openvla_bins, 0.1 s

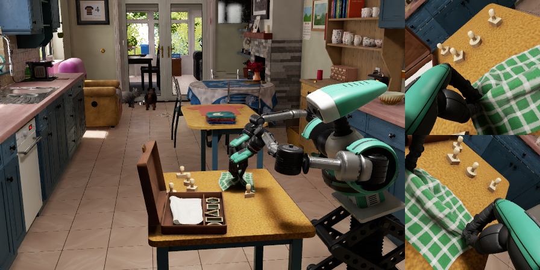R 171 129 2154, 2 99 14, -97 6 -25, 0, tips 15 41 124, 24 47 125, 6 52 125, -10 43 56, -22 42 51. L 157 177 1974, 0 94 33, 100 0 -2, 0, tips 14 -35 124, 23 -48 125, 6 -51 124, -10 -43 56, -22 -42 51. Base. Camera 714, 0 -97 -24

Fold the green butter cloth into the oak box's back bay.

128 128 128 128 128 128 0 128 128 128 128 128 128 128 128 128 128 128 128 128 128 128 128 128 128 128 128 128 0 128 128 128 128 128 128 128 128 128 128 128 128 128 128 128 128 128 128
